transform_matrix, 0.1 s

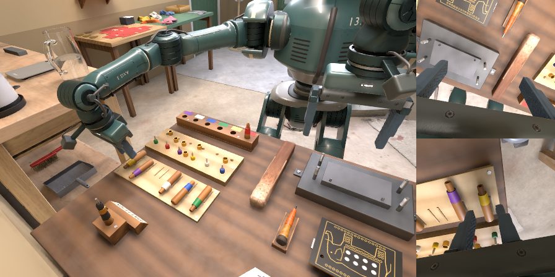R 525 -461 53, -27 7 -96, -20 -98 -1, 31. L 479 42 200, 0 0 -100, 0 -100 0, 110. Base. Camera 870 -54 455, -72 -32 -61, -37 93 -5
right matrix: 0.941 -0.205 -0.271 0.525 -0.194 -0.979 0.066 -0.461 -0.278 -0.009 -0.960 0.053; gripper: 0.031
left matrix: 1.000 0.000 0.001 0.479 0.000 -1.000 0.000 0.042 0.001 0.000 -1.000 0.200; gripper: 0.110
base: 0.000 0.000 0.000

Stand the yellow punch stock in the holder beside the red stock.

right matrix: 0.938 -0.205 -0.279 0.526 -0.197 -0.979 0.057 -0.462 -0.285 0.002 -0.959 0.052
left matrix: 1.000 0.000 0.000 0.478 0.000 -1.000 0.000 0.042 0.000 0.000 -1.000 0.200
